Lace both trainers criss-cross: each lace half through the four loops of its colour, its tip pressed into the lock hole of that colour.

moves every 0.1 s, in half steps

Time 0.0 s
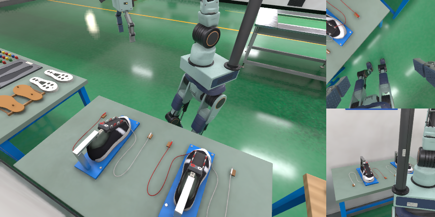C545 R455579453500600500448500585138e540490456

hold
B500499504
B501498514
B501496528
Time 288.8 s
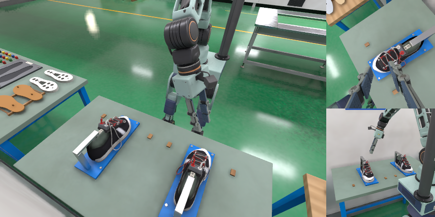C545 R533601335530593479429507430040e535497425

R502482513513516498500
R499496503504506499500
hold
hold
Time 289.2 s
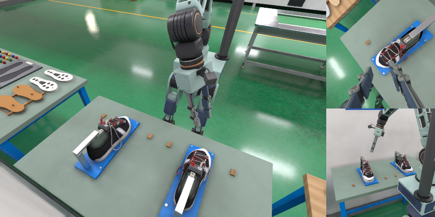C545 R533598337529594483423512437040e536497426

hold
hold
hold
hold
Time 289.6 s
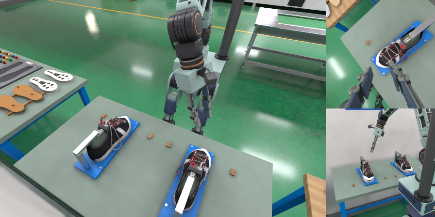C545 R533599337529594483423512437040e536497426

hold
hold
hold
hold
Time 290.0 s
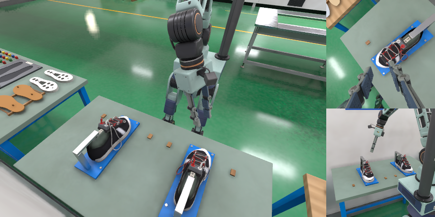C545 R533599337529594483423512437040e536497426

done
